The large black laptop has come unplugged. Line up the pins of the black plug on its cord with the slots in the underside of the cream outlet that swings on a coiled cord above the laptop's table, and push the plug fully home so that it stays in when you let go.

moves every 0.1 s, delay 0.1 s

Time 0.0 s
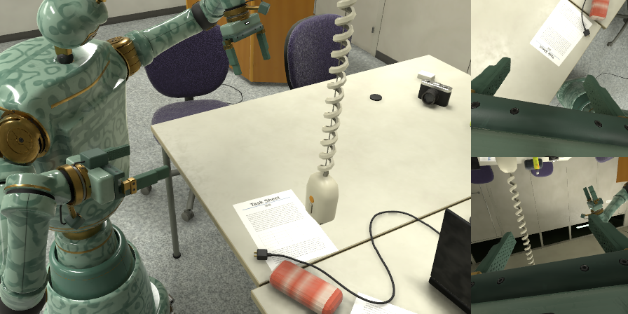C536 R457631426571517569429510570110e395690395 L512643551530592476432503426110e475633621

hold
R500501500 L500501500
R500505500e492502495 L500505500e501505500
R500510500e487506491 L500510500e502510500
R500515499e488511491 L500515500e503515500
R501519499e490515492 L501518500e504519500
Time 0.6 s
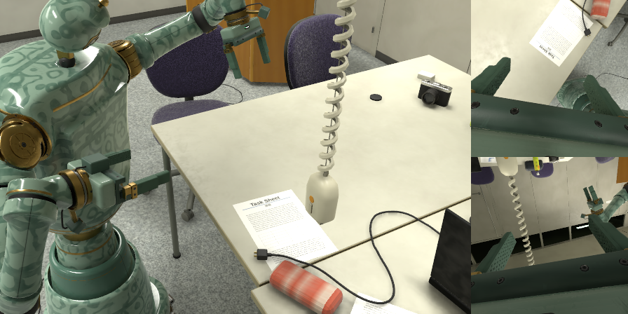C536 R457635426571517569429510570110e392691393 L512647551530592476432503427110e476635621

R501522500e491519494 L501522500e505522501
R500526500e490521496 L500526500500500501500e504524502
R499525500e492521496 L500525500e504523501
R500522499e495520496 L500522500e505523501
R500521499501500501500e497519496 L500521500e505522501
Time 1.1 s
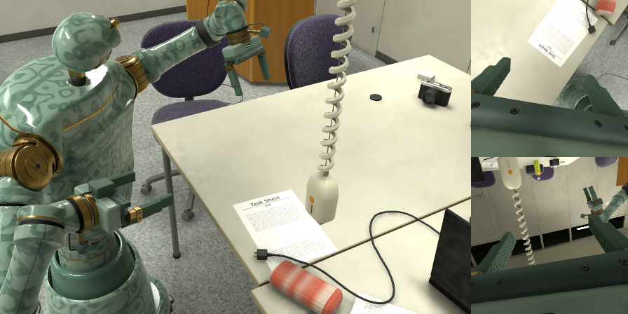C536 R458648425570517569429510570110e386702390 L513660551530593476432503426110e478647622

R500521500e498520496 L500521500e505521501
R500521500500500500500e499521496 L499521500e505522500
R499521500e500521497 L500521500e506523500
R499519500e501520497 L500519500e506522500
R500519500e500520497 L499520500e506521500
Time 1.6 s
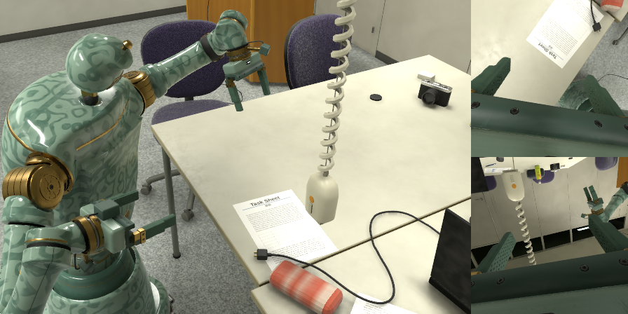C536 R458660425570518569429509570110e385713388 L513672550530593476432503426110e481660622

R500519500e500520497 L499519500e506521500
R499520500e501521498 L500520500e506521500
R499519500e501520498 L500519500e506521500
R500518501e502519497 L499517501e506519500
R499518500e502520497 L499518501e506520500
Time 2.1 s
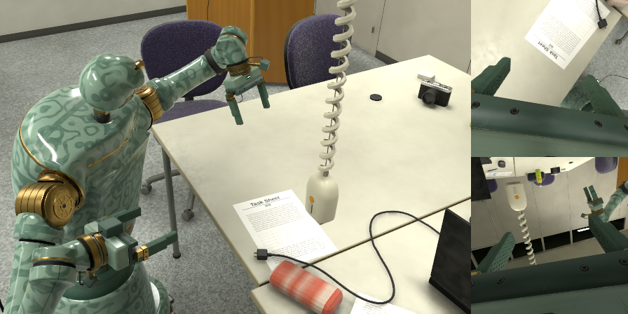C536 R458671425570518569429509570110e386725387 L513683550530592476432503426110e484672622

R499520500e502522498 L499521500e506522500
R500520500e502521498 L500520500e506521500
R499519500e502521498 L499519500e506521500
R498518501e502521498 L499518500e506521499
R499518501e503520498 L499517501e506520499
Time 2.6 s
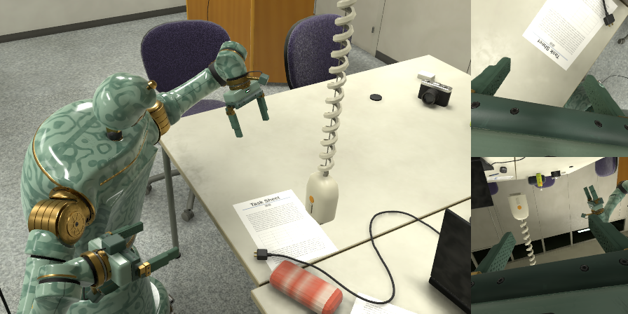C536 R458682425570518569429509570110e387736385 L513694550530592476432503426110e487683622

R499518500e503520498 L499518501e506520500
R498517500500500499500e503520498 L498518500e506520500
R498514501e503518496 L498514500e507519498
R498510501e504513495 L498510501e507516498
R498505501e502507497 L498505501500500499500e504509499
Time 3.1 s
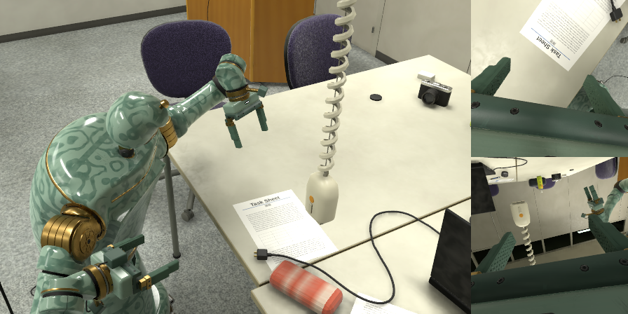C536 R457691425571517569429509570110e388747384 L512703551530592476432503426110e490694622

Re499502499
hold
hold
R505503502 L502500496499500500500
R511505504 L503497492498501499500
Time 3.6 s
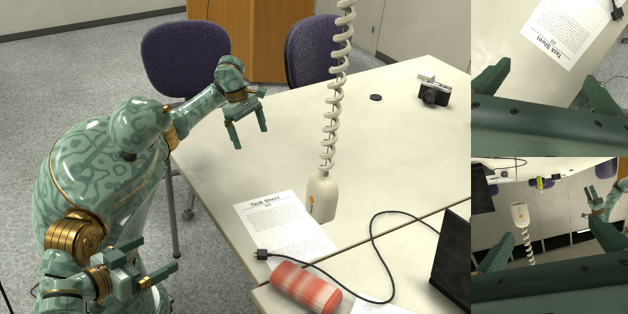C536 R457692426571517569429510570110e388749383 L512704551531592476432503426110e491697621

R521508507 L506494485497502499500
R530511511499500500500 L509492479496502498500
R539514513499501501500 L512491474495503497500
R544515515499502503500 L513489470494503496500
R545514517499503505500 L513489468494503497500
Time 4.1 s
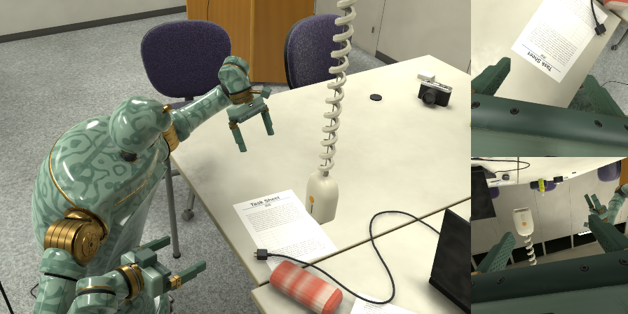C536 R473698431570519568429509570110e391745381 L517700540533589468429501429110e498696615

R542512518498503507500 L512489468494504496500
R536510518497505510500e527465486 L512489468494504496500
R529509518496507512488e537476493 L512488469493503496500
R521508518496507512500e539484498 L513489468493503495500
R514507518497507512474 L512490468493504495500
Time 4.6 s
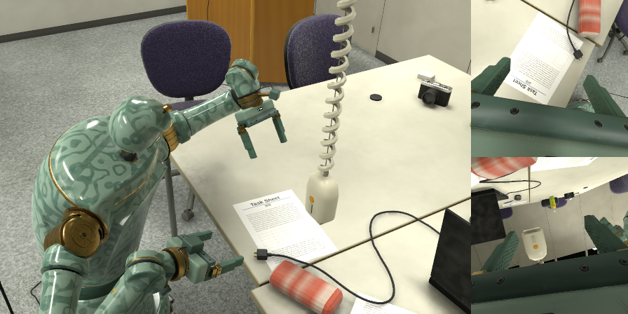C536 R493704441571535561435500576098e405729374 L524693522536582456425498434110e506694603

R509508517497507511500 L512489468492504495500
R506509516497507509484 L512489468492504495493
R506511518497507509500 L512490469493504495500
R507514521497507510500 L511491469493503495490
R509518526496508512500 L511491470492503495500
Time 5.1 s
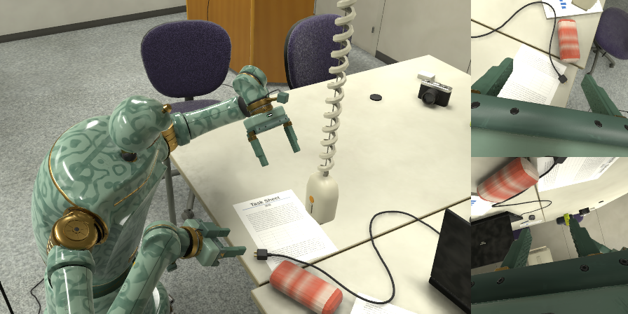C536 R499710450569552550446492584057e423723375 L531688504539573443420496440093e512696591

R510522529495510513500 L511491470492504494497
R511524530495511513500 L511491470491504494500
R512526530495511513500 L510491471491504494500
R513527529495511512500 L509492473491504493500
R513527528495511512500 L509493474490504493500
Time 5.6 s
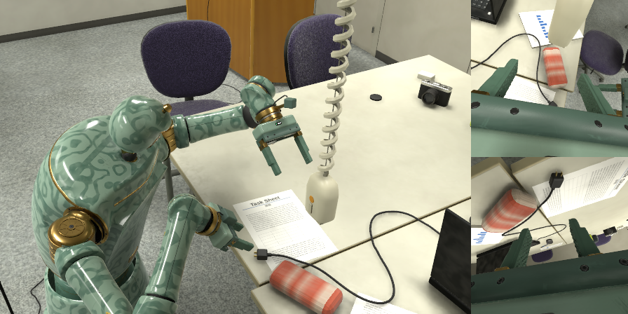C536 R505724466562572532465489593057e448717386 L537683487541559431416496447090e516699580

R513526526495512512500 L508494477490504493500
R512525524494512511500e531484534 L506496481491504493500
R511523520494512511500e525480532 L504497486491504493500
R510520515494512510500e520480529 L503497490492503494500
R507516510495512508500e515482525 L501498493495502496500
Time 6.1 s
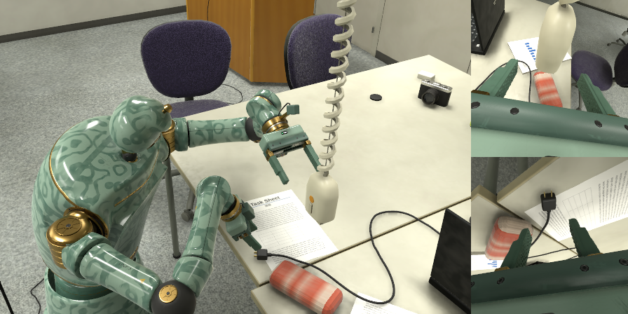C536 R513738479548587510490494599057e466708405 L541681477542541419411499453090e518708573

R504513507495510507500e511488521 L500499496497501498500
R502507504497507505500e507494515
R501504502498504503500 L499499500499500499500
hold
hold
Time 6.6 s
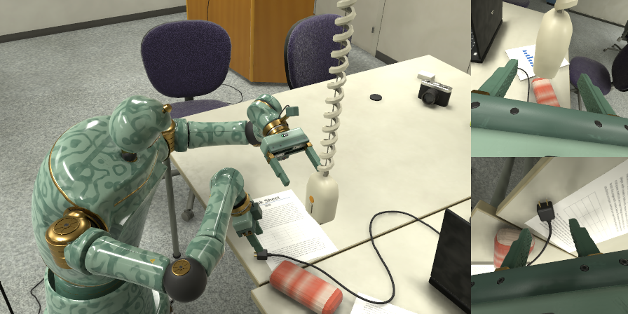C536 R515744481539592498504500600057e472703415 L541681475542536417411500455090e518712573

R499499500500500500500
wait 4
R499498501 L499498500
hold
R499499500
hold
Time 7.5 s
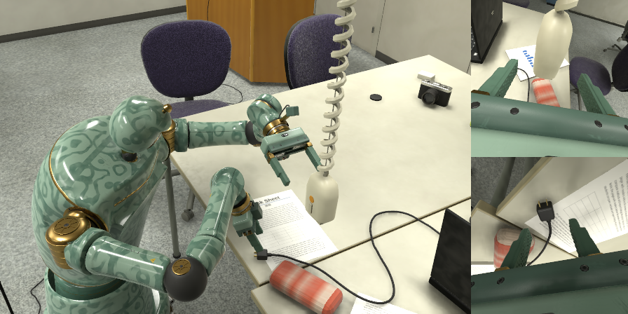C536 R515743482539592498504500600057e472702415 L541681475542536417411500455090e518712572

hold
R500503500
R501507499
R502513498 L499500500
R503517498e500507498
R505518498e499504497
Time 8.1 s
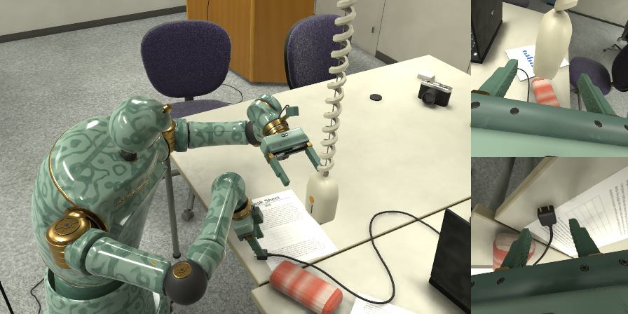C536 R516748481539592498505500600057e472705415 L541681475542536417411500455090e518712572

R505517498e500505500
R504513499
R503510500
R502505500
R501502500
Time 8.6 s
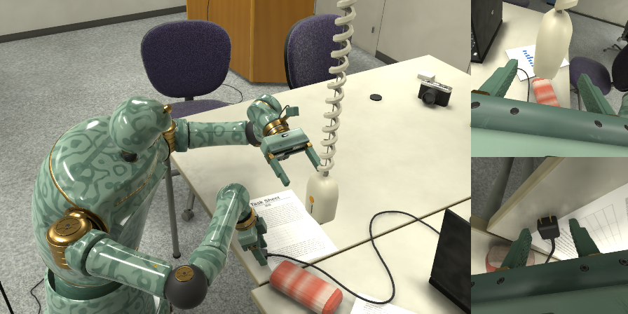C536 R518756480539592498505500600057e472708414 L541681475542536417411500455090e518712572

hold
hold
R499500500500501500460
R499500500500501500460
R499499500500500500460
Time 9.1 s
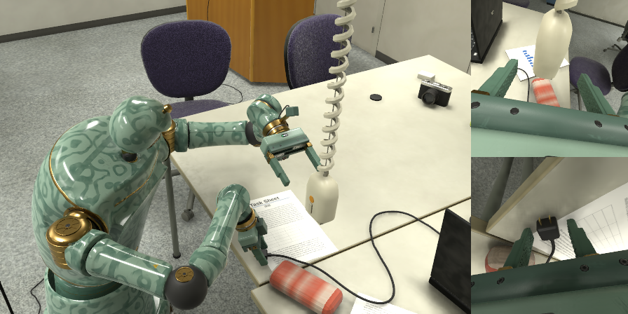C536 R518756480539592498505500600036e472708414 L541681475542536417411500455090e518712572

R500499500500500500473
hold
R499495501
R499489501
R499482500
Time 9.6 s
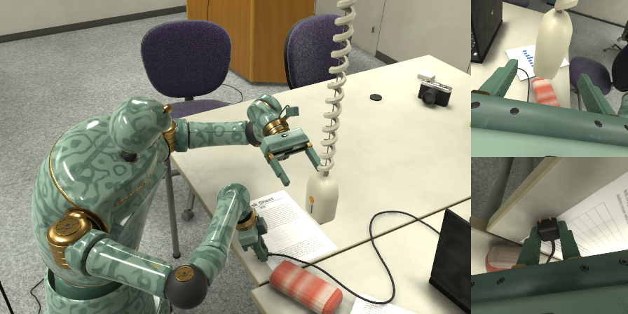C536 R519755480539592498505500600027e472708415 L541681475542536417411500455090e518712572

R499476500
R499473500
R499473500
R500479500
R500487500
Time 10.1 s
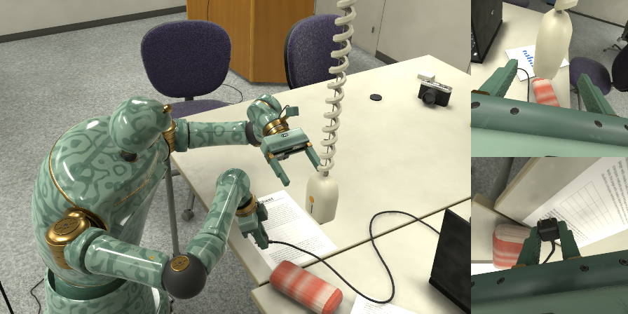C536 R518742480539592498505500600027e471700415 L541681475542536417411500455090e518712572

R499494500
hold
hold
hold
R500498501499497500500
R501496502498493499500
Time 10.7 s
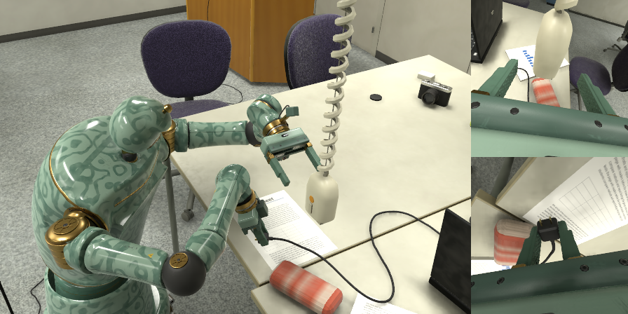C536 R518740480539592498505500600027e471698415 L541681475542536417411500455090e518712572

R502494502496488498500
R502493502495483497500
R503492502493479495500
R504491501492476495500
R505490500491475495500
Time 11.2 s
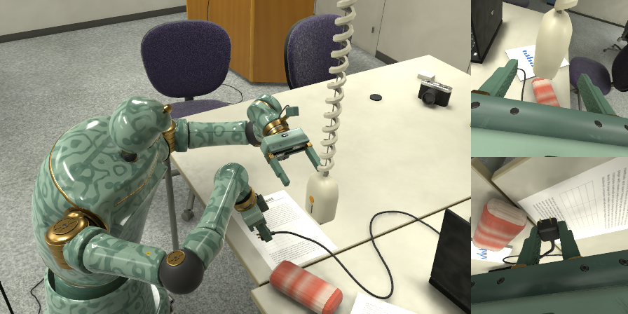C536 R520737481545589502475511596027e470695414 L541681475542536417411500455090e518712572

R506490500491475494500
R507490499491475493500
R507490497490476493500
R507490496489477493500
R508490495489476493500
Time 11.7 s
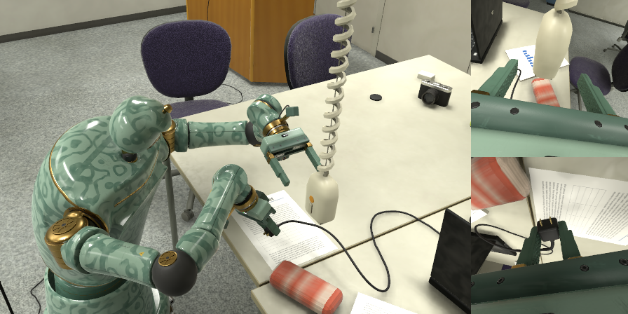C536 R524732480553584509437532571027e467692410 L541681475542536417411500455090e518712572

R508491494489476492500
R508492493488477492500
R509492493488478491500
R510491493487478491500
R509491492487478491500
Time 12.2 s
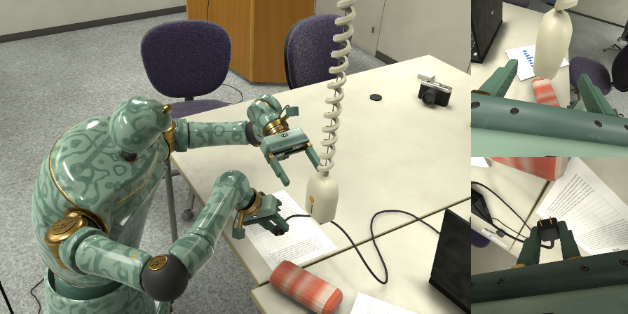C536 R529727477560578516421555528027e463689405 L541681475542536417411500455090e518712572

R509491492487478490500
R509492491486479490500
R510492491486479490500
R510492492486479490500
R510493491485480489500
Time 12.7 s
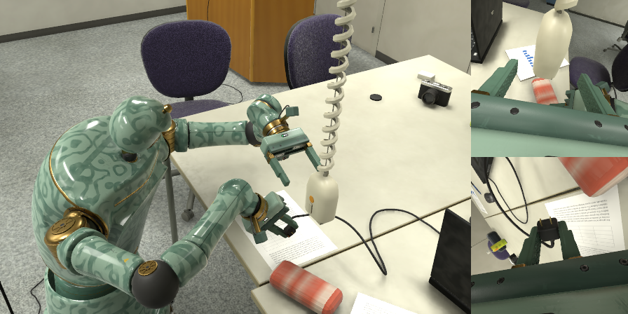C536 R535723472566571523432570480027e459688400 L541681475542536417411500455090e518712572

R510493491485481488500
R510493491485481488500
R509493491484481488500 L501499498
R509493492484481488500 L503499494
R509494492484482488500 L506500488
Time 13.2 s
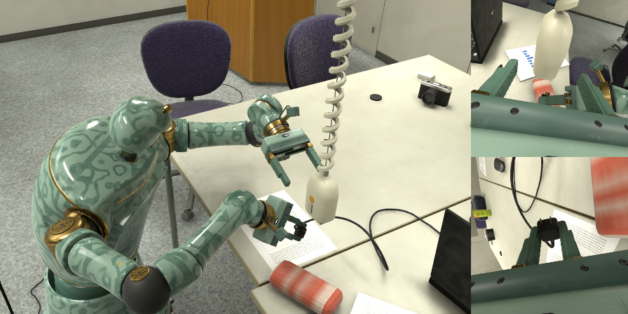C536 R541720467573563529464570439027e455688396 L542681474542536417411500455090e518712572

R509494492484483487500 L509502484
R508494493483483486500 L511505479
R508494494483484486500 L512507477
R508494495483484486500 L511508478
R507495496483484486500 L509507481
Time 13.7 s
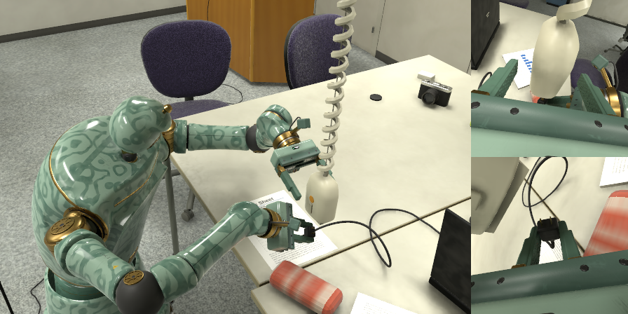C536 R546717463577553535504550414027e453688394 L548684463542536417411500455090e518712564

R506495496483485486500 L506505486
R506495497482486486500 L504504490
R505494499483487486500 L502502494
R504493500485489487500 L501500497500500499460
R503491500488491489500 L500499499500500500460
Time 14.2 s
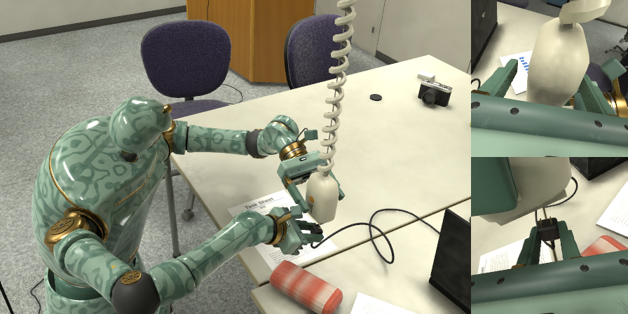C536 R550714461580544540537515408027e451687392 L551687457542536417411500455090e518713558

R502487500491494492500 L499499500500500500460
R501486501495497496500 L499499501500500500460
R499487501 L499499501500500500490
R499489500500499500500 L499499500500500500490
R499492500 L499499500500500500490
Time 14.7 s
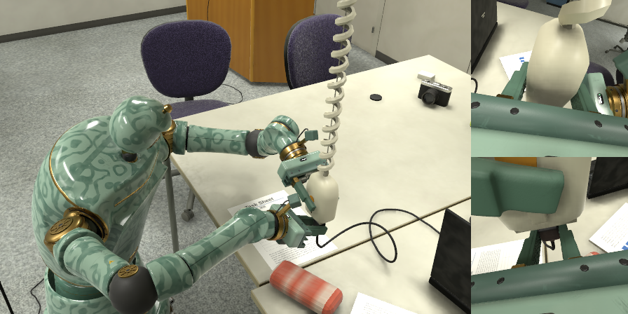C536 R551708461581541541545500411027e450684393 L551687457542536417411500455055e518713557

hold
hold
hold
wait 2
R499498499
R498497498
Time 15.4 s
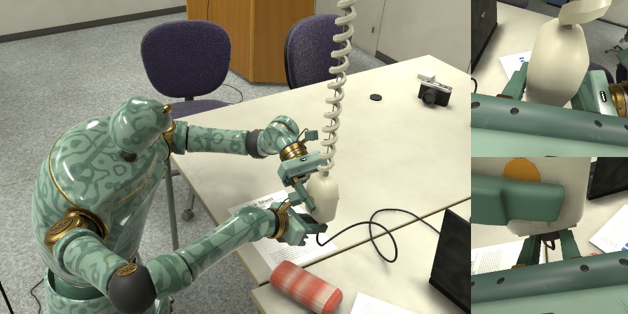C536 R551707461581541542546500411027e450683393 L551687457542536417411500455055e518713557

R497497498
R497497499
R498496499
hold
R499498500
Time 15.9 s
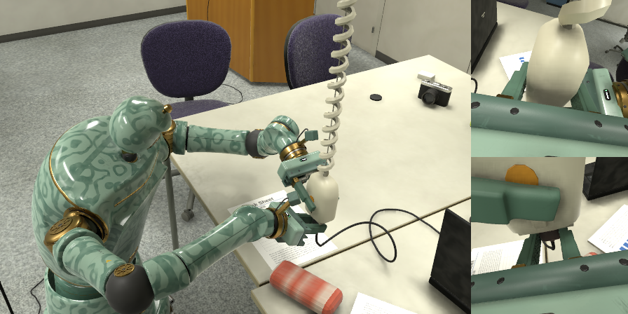C536 R550706460581541542546500411027e449683393 L551687457542536417411500455055e518713557

hold
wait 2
R499498500
R499496500
R499495500
R499495500 L499501501
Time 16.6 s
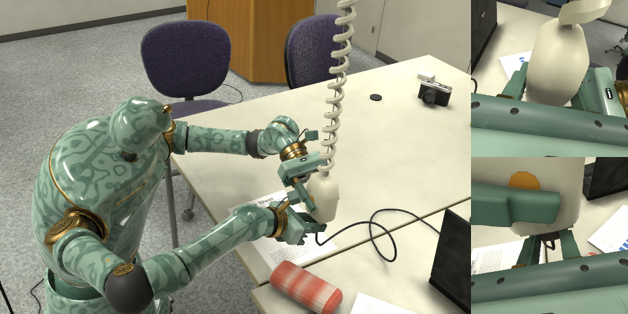C536 R550705460581541542546500411027e449682393 L551687457542536417411500455055e518713557

R499495501
hold
hold
hold
R498493500 L498502500
R498491500 L498503500
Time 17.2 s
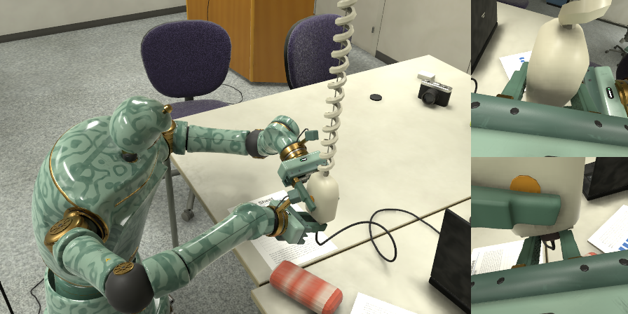C536 R550705460581541542546501411027e449682393 L551687457542536417411500455055e518713557

R499489500 L499505500e499508499
R499488500 L499508501
R499487500 L498510501
R499486499 L498511500
R499485499 L499512500
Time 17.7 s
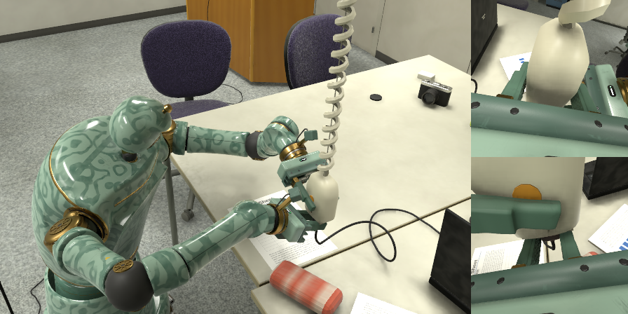C536 R550704461580543542546501411027e449681393 L551687457542535416411500455055e518714557

hold
hold
hold
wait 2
R499487498 L498510500
R499490498 L499508500
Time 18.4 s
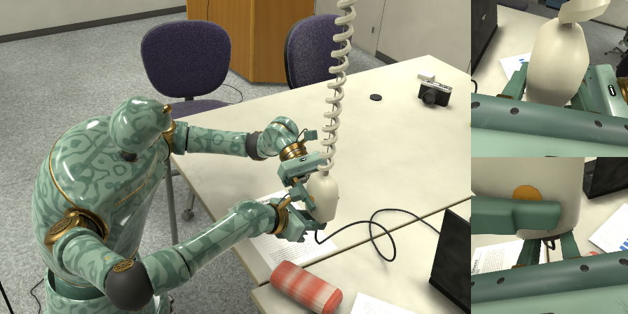C536 R550704461580543542546502411027e449681393 L551687457542534416411500455055e518715557

R499493499 L499505500
R499496499 L499502500
R499498499 L498501500
R498499500 L498499500
R498500500 L498499501
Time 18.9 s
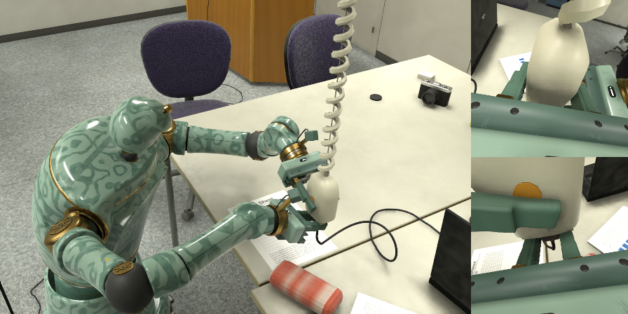C536 R550704460581541542546501411027e449681393 L551687457542535417411500455055e518714557

hold
hold
R498498500
R498496500 L499500501
R498494500 L499502501
R498492500 L499504501
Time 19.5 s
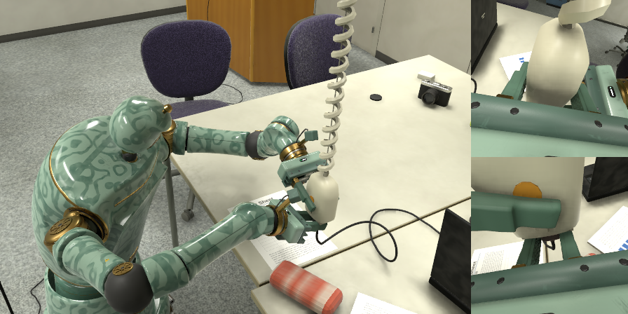C536 R550704460581541542546501411027e449682393 L551687457542536417411500455055e518714557

R499489500 L499507501
R499487500 L499509501
R499486500 L498510501
R499485499 L498511501
R499484499
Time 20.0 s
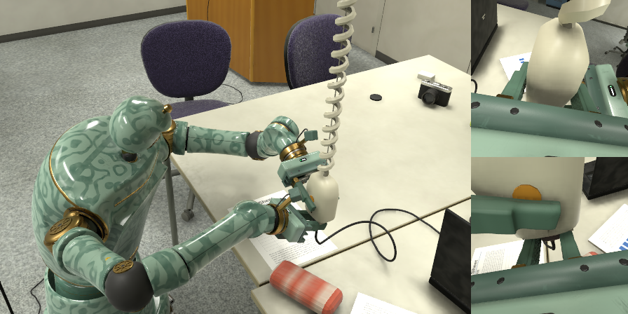C536 R550704460580543542546502411027e449681393 L551687457542535416411500455055e518714557

L499512500
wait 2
R499485499 L499511500
R499487499 L499509500
R499489499 L499508500
R499491499 L499506500
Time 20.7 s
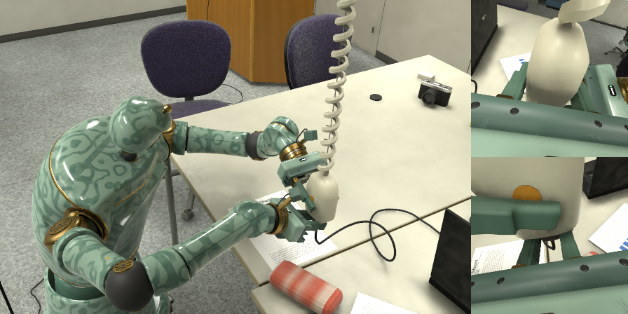C536 R550704461580543542546502411027e449681393 L551687457542534416411500455055e518715557

R499494499 L499503500
R499496499 L499501500
R498498500 L499500500
R498499500 L498499501
hold
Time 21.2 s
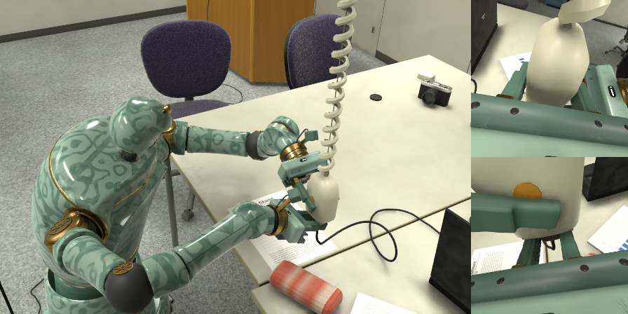C536 R550704460581541542546501411027e449682393 L551687457542535417411500455055e518714557

hold
R498499500499500500509
hold
R499499500499500500509
hold
R499500500499500500509
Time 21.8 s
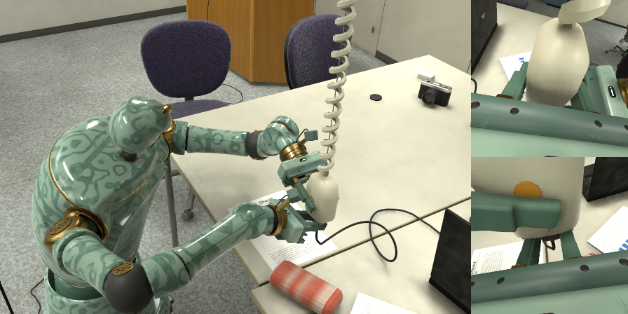C536 R550704460581541542545501411027e449682393 L551687457542536417411500455055e518714557

hold
R498502500
R499503500
R499503500500500500509
R499504500 L500499500
hold
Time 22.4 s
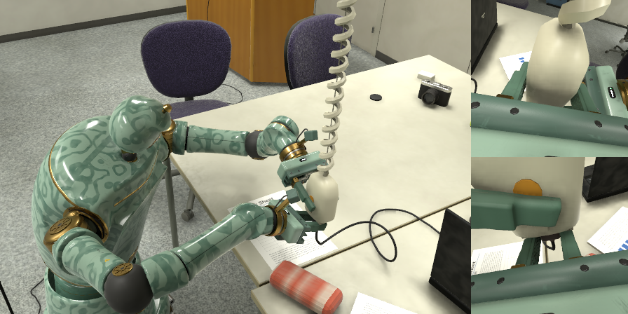C536 R550704460582540542545500411028e449682392 L551687457542536417411500455055e518714557

R499503501499499501509
hold
hold
R499501501500500501490
hold
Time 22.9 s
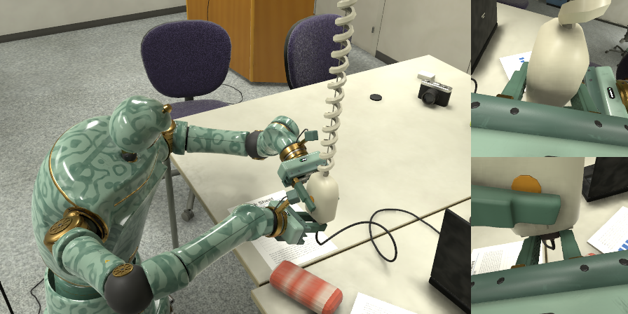C536 R550705460581540542546500411028e449682392 L551687457542536417411500455055e518714557

hold
hold
R499499501
R499497501 L499500500
R499495501 L499502500
R499492501 L499504501
